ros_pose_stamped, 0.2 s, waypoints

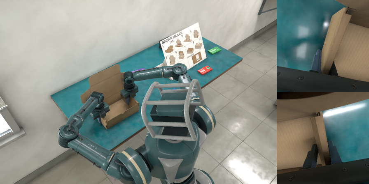R 499 -116 32, -1 0 -100, 2 -100 0, 27. L 494 111 18, 0 1 -100, 0 -100 -1, 10. Base. Camera -300 463 1128, 54 -44 -71, -63 -78 0
right_pose: {position: {x: 0.4989, y: -0.1163, z: 0.0319}, orientation: {x: -1.000, y: -0.009, z: 0.007, w: 0.001}}
right_gripper: {position: 0.0272}
left_pose: {position: {x: 0.4944, y: 0.1111, z: 0.0181}, orientation: {x: -1.000, y: -0.001, z: 0.002, w: 0.003}}
left_gripper: {position: 0.0097}
base: {forward: 0.0000, left: 0.0000, turn_left: 0.000}

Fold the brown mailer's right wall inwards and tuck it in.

right_pose: {position: {x: 0.4999, y: -0.1260, z: 0.0329}, orientation: {x: -1.000, y: -0.009, z: 0.009, w: -0.004}}
right_gripper: {position: 0.0074}
left_pose: {position: {x: 0.4942, y: 0.1125, z: 0.0093}, orientation: {x: -1.000, y: -0.006, z: 0.005, w: 0.006}}
left_gripper: {position: 0.0068}
